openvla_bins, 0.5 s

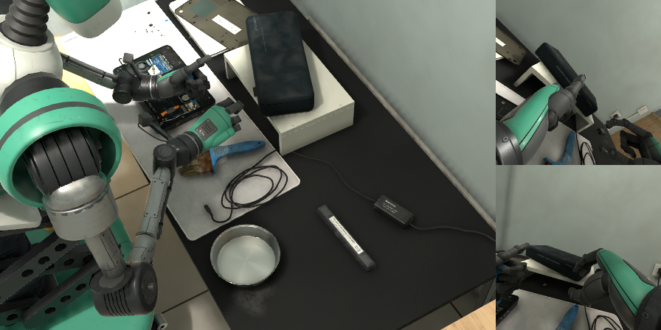R -50 -113 1684, 31 -16 94, 69 -64 -34, 32, tips 15 23 125, 24 70 125, 6 70 125, -10 40 66, -21 39 59. L -90 -174 1755, 76 47 -45, -65 64 -41, 0, tips 67 -94 80, 23 -42 60, 6 -41 60, -12 -35 47, -29 -43 56. Camera 1412, -6 -60 -79

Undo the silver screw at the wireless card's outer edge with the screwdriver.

128 128 128 128 128 128 84 128 128 128 128 128 128 128 128 128 128 128 128 128 128 128 138 114 138 124 81 69 0 128 128 128 128 128 128 128 128 128 128 128 128 128 128 128
